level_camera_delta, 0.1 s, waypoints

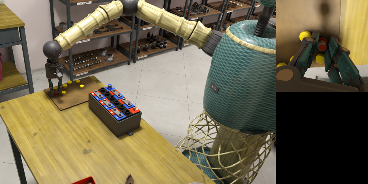R -348 805 1113, 0 100 0, -95 0 -31, 23. Base. Camera 835, 6 57 82, 99 -11 0

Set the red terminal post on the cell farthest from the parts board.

R500500500500500500477 B500500500
